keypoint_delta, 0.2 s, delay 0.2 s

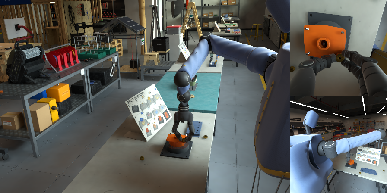R 190 769 1402, -1 100 0, 97 1 -25, 14, tips 0 -18 176, 15 17 178, -15 19 178. Base. Camera 871, -2 33 94, 100 5 0

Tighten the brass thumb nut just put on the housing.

R501499501521500507479499490t500510496i500493497m500492497 B500500500
